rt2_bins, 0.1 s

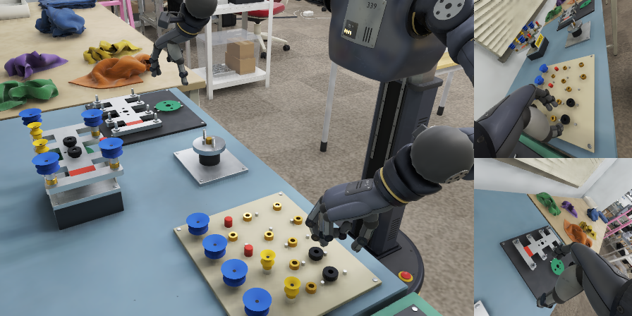R 571 -201 162, 0 0 -100, 39 -92 0, 89, tips 15 -5 124, 23 98 125, 6 99 125, -10 40 66, -22 39 60. L 534 431 83, -1 0 -100, -61 79 0, 34, tips 15 -22 124, 24 -71 125, 6 -71 125, -9 -40 66, -21 -39 59. Base. Camera 934 791 547, -42 -74 -52, -87 49 1

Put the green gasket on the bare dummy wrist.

0 125 118 121 128 127 106 20 128 128 128 128 128 128 128 128 128 128 128 128 128 128 128 130 128 119 128 128 127 160 128 128 128 128 128 128 128 128 128 127 128 128 128 128 128 128 128 128
